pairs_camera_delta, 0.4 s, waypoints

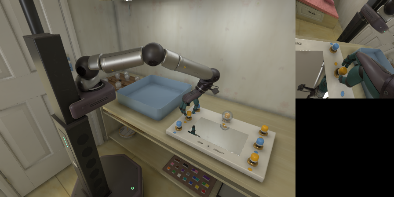R 238 79 905, 5 87 49, -99 11 -9, 33, tips 15 23 124, 24 71 125, 7 71 126, -10 40 66, -21 39 59. Base. Camera 606, -5 -87 -49

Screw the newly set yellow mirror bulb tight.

position x=+0 y=+0 z=+0 grip=-3 thumb thumb_x=+0 thumb_y=+3 thumb_z=+0 index index_x=+0 index_y=-2 index_z=+0 middle middle_x=+0 middle_y=-3 middle_z=+0 ring ring_x=+0 ring_y=-1 ring_z=+0 little little_x=+0 little_y=+0 little_z=+0 | base forward=+0 left=+0 turn_left=+0.0
